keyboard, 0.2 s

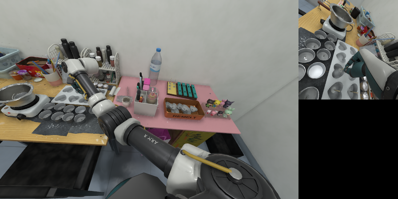R -360 464 457, -1 100 0, -96 -1 27, 0, tips 16 41 124, 16 54 126, 6 44 70, -10 41 63, -21 39 57. Base. Head -38 36. Camera 543, 10 72 69, 99 -13 0

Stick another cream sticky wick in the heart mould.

-
